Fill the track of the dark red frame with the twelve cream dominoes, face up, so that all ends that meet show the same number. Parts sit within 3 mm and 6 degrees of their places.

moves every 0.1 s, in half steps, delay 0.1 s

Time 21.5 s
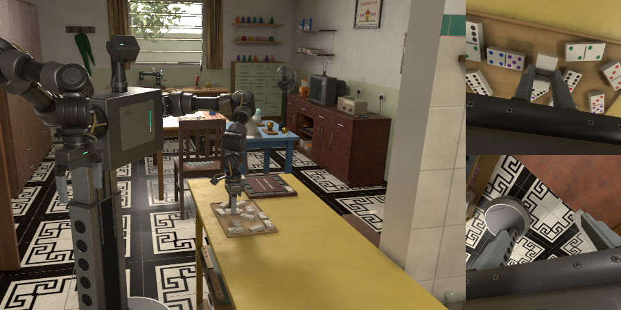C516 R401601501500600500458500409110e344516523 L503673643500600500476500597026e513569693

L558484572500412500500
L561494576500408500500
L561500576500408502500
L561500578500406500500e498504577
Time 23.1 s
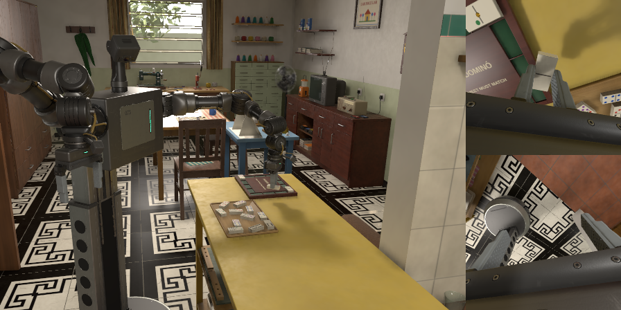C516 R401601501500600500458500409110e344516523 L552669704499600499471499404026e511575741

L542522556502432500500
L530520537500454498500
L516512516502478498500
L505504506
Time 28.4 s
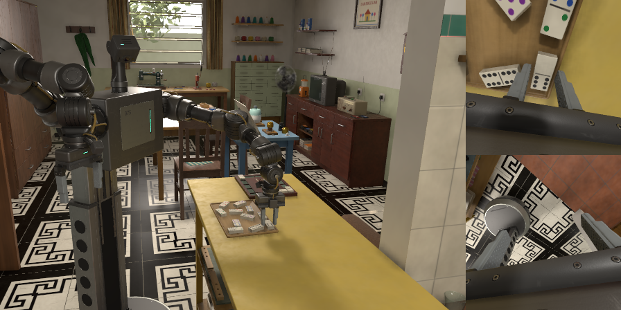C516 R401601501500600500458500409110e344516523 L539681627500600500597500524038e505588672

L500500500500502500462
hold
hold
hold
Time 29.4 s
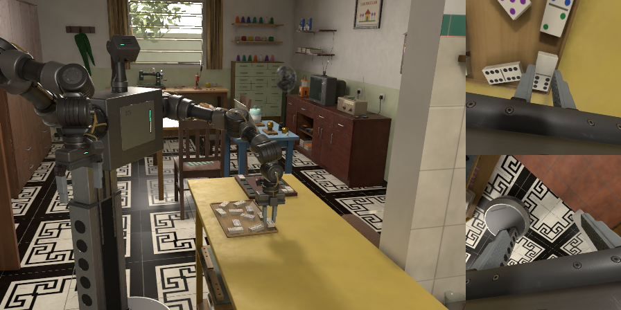C516 R401601501500600500458500409110e344516523 L539677627500600500597500523026e506585673

L506460576500538500500
L507468604500552500500
L511482622500562500500e529458620
L510494628500566500500
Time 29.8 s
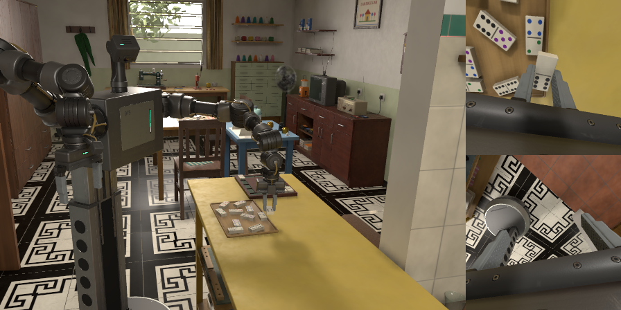C516 R401601501500600500458500409110e344516523 L540669640501600500600499499026e513578690

L510500628502568502500
L510500626502566502500
L512498625500568500500
L510500628500566500500
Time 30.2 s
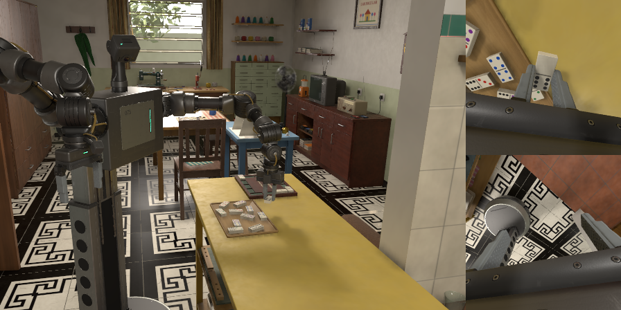C516 R401601501500600500458500409110e344516523 L543669666500600500588500453026e515572713

L512500627500566500500e485474598
L510502626500566500500e480486595
L509508622500566500500e477500589
L510518612502560500500e477516583
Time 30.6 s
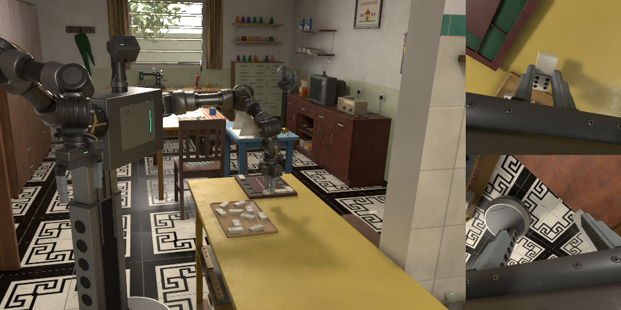C516 R401601501500600500458500409110e344516523 L545669692500600500557500418026e512568734

L510524591502548500500e481526562
L505522562502534500500e486522542
L503512530500518500500e494508517
L501504510
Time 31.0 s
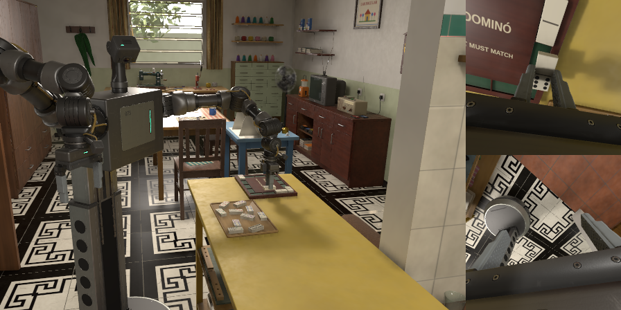C516 R401601501500600500458500409110e344516523 L547673711500600500526500403026e509572747

hold
hold
hold
hold
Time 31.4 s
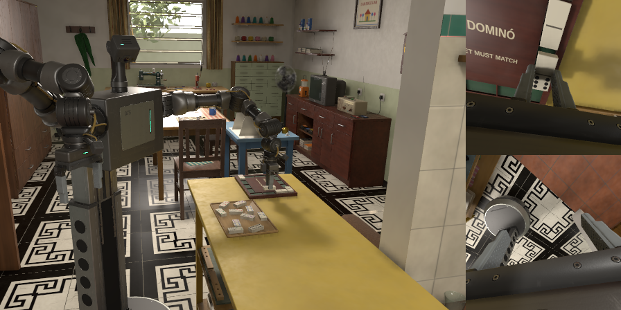C516 R401601501500600500458500409110e344516523 L547673712500600500523500403026e508572748

L500512502500502500500
L500524500
L500528500
L500522500
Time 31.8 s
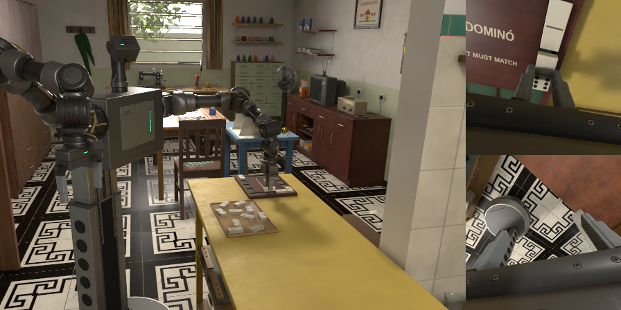C516 R401601501500600500458500409110e344516523 L547676712500600500523500403026e509573747

L500514502
L500508502
L500504500
hold
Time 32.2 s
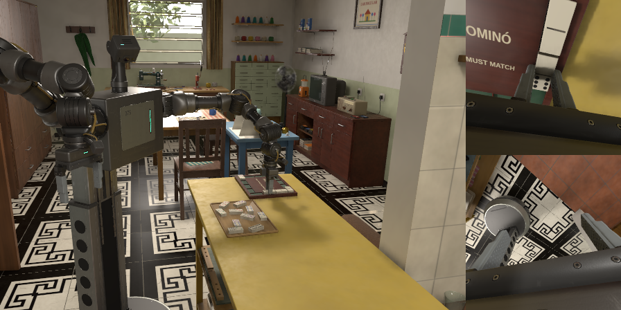C516 R401601501500600500458500409110e344516523 L547679712500600500523500403026e509576747

hold
L500500500500500500512
hold
hold
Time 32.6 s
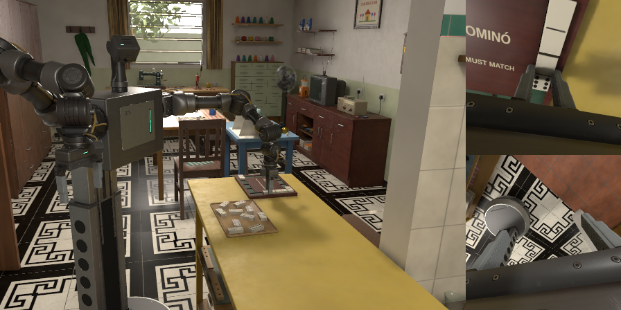C516 R401601501500600500458500409110e344516523 L547679712500600500522500403026e509576746

hold
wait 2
L500490500
L500472500
L497458492500492500500
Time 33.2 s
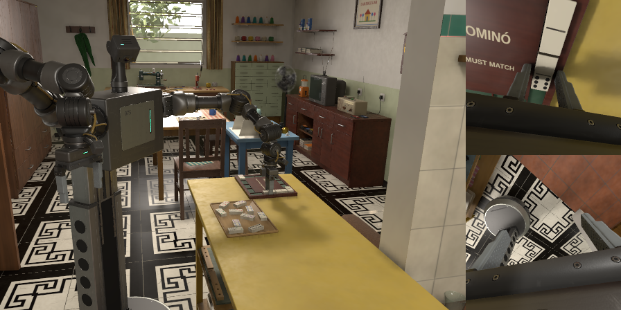C516 R401601501500600500458500409110e344516523 L547679712500600500523500403038e509575746

L490454481500480500500
L484462462500460500500
L475474438500438500500
L469486421500420500500e514498466
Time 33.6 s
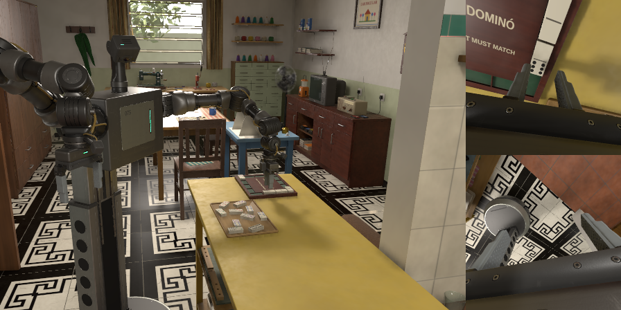C516 R401601501500600500458500409110e344516523 L545670708500600500536500407038e508571747

L464496413500412500500
L464500411500410500500
L462502414500408502500
L462498414500408500500
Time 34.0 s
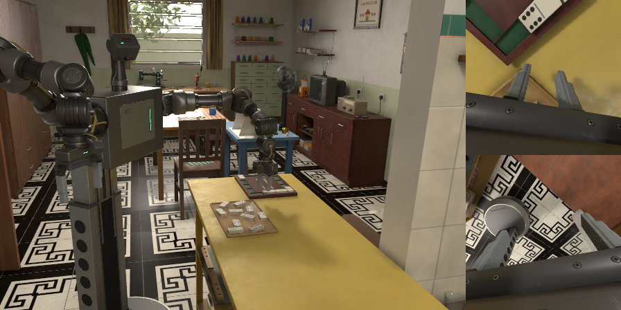C516 R401601501500600500458500409110e344516522 L538669692501600500582500443038e511573739

L465500415500410500500e514514440
L464500411498408500500e511508436
L464500413498408500500e513498430
Re502498500 L464498411500410500500e508500425
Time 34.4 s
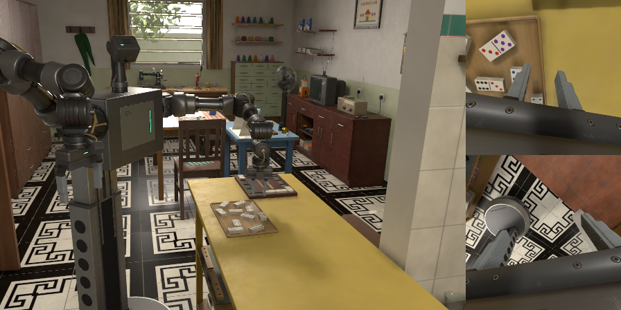C516 R401601501500600500459500409110e344517523 L531669674500600500600500504038e514576727

L462502414500410502500e505500421
L464506413500410500500e501504419
L467516417500412500500e498514422
L470524431498426500500
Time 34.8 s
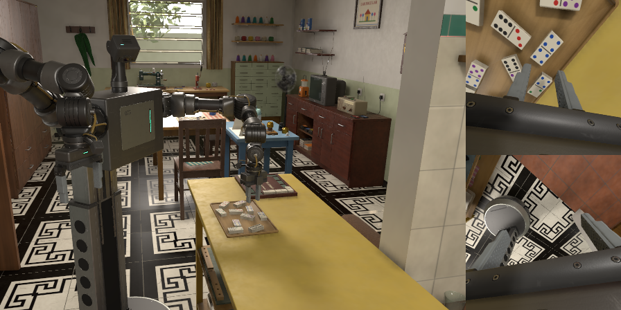C516 R401601501500600500458500409110e344516523 L523669656500600500578500562038e515576711

L478526448498444500500
L489518471500466500500
L495508489
hold
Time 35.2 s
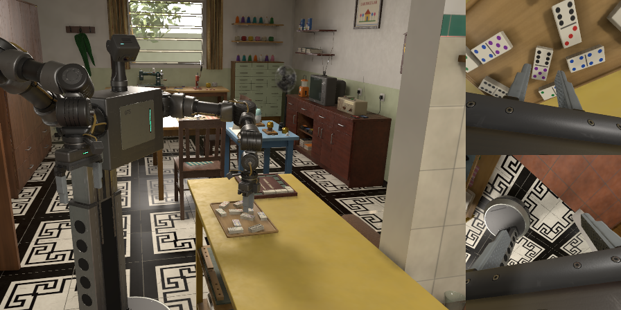C516 R401601501500600500458500409110e344516523 L519674645500600500546500589038e514581700

hold
hold
hold
L500516500
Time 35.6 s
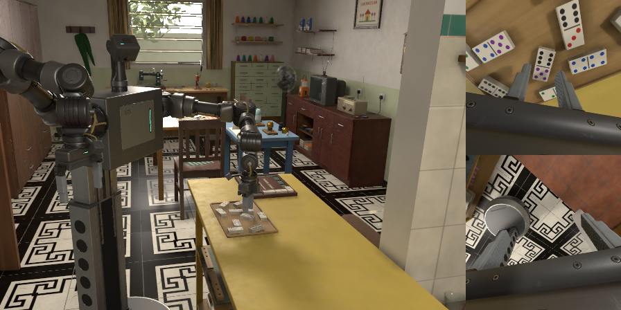C516 R401601501500600500458500409110e344516523 L518674644500600500545500589038e514582700

L500532500
L500536500500498500500
L502524500
L500516500
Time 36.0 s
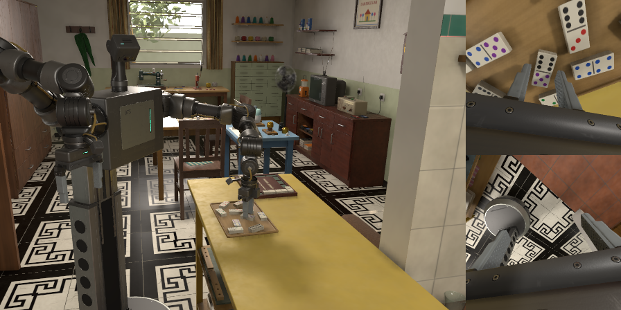C516 R401601501500600500458500409110e344516523 L518679644500600500545500590038e514585699

L500508500
hold
hold
L500500500500500500462
hold
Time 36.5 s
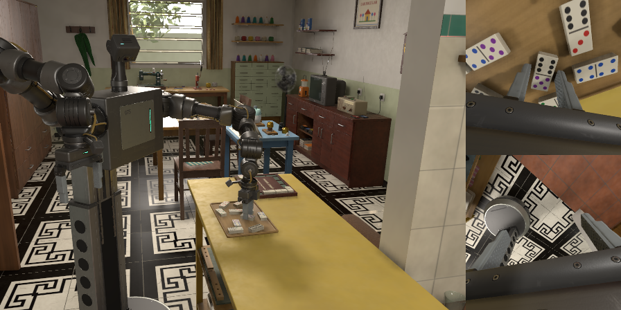C516 R401601501500600500458500409110e344516523 L518681644500600500544500590038e513587699

hold
hold
hold
hold
L500480500
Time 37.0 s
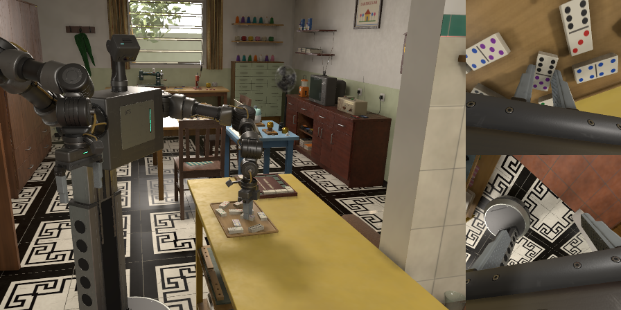C516 R401601501500600500458500409110e344516523 L518681644500600500544500590026e513587699

L500462502500504500500
L504452514500514500500
L505456530500530500500
L509460549500552500500e507456548
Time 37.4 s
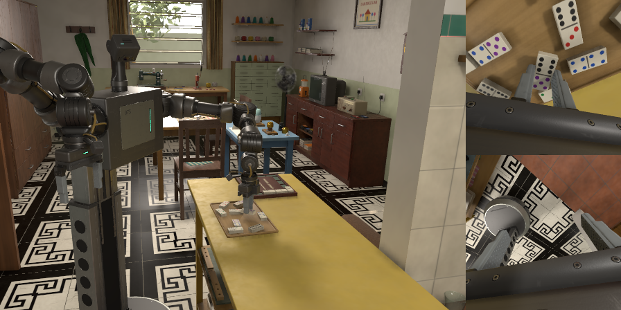C516 R401601501500600500458500409110e344516523 L519674646500600500550500586026e514583700

L514470569500572500500e505458564
L515482579500582502500e504470572
L515492583500588502500e498478573
L517500583500590500500e496482573
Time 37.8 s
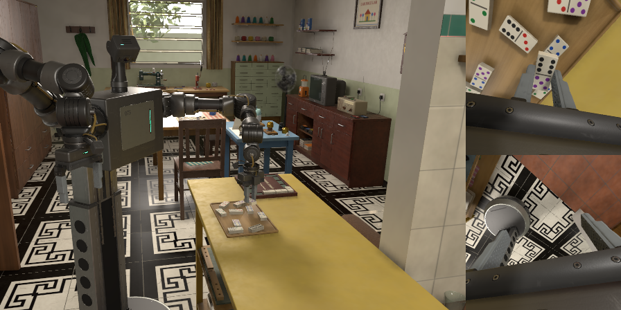C516 R401601501500600500458500409110e344516523 L521669660500600500586500551026e515575713

L517500583500592500500e494478573
L517500583500590500500
L515500583502590500500
L515500583500590500500
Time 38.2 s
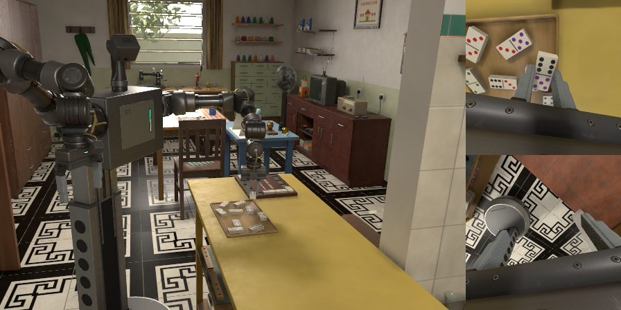C516 R401601501500600500458500409110e344516522 L525669677500600500599500489026e514571727

L517498583500592500500
L517500585500592500500e480484560
L517502583500590498500e478484561
L517510579500588498500e477504563
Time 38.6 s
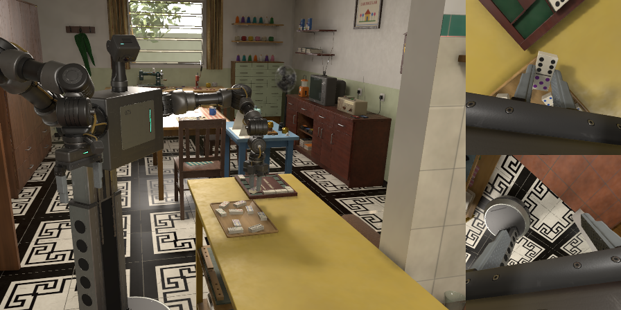C516 R401601501500600500458500409110e344516523 L529669694500600500573500432026e511568741

L516516575500584500500e478516557
L510522559502564500500
L508520539502544500500
L504514520502524500500e495516513
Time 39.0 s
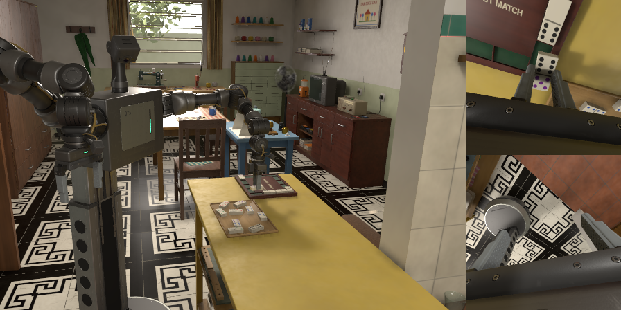C516 R401601501500600500458500409110e344516523 L531672707500600500530500405026e506570752

Le497512510
hold
hold
L500514500
